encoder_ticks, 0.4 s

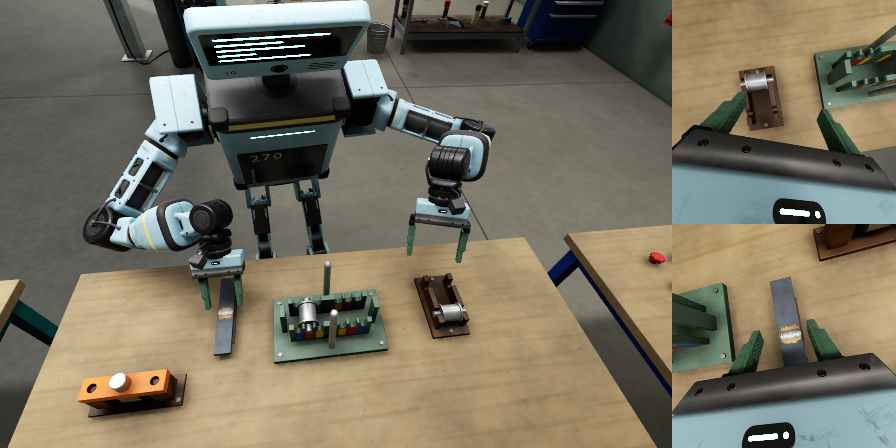R joints 74 43 -52 130 -147 102 68, 503 -209 68, 60 -6 -80, -11 -99 0, 62. L joints 100 61 -56 116 -107 83 21, 548 285 179, 51 -17 -85, -46 -88 -10, 100. Torso joints 404. Base. Camera 919 -72 797, -62 19 -76, 25 97 4
2895,2537,1460,3531,376,3208,2818,62,3183,2739,1410,3366,830,2995,2292,100,404,0,0,2048

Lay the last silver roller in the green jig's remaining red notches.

2895,2537,1460,3531,376,3208,2818,62,3071,2734,1393,3293,658,2838,2421,100,404,0,0,2048
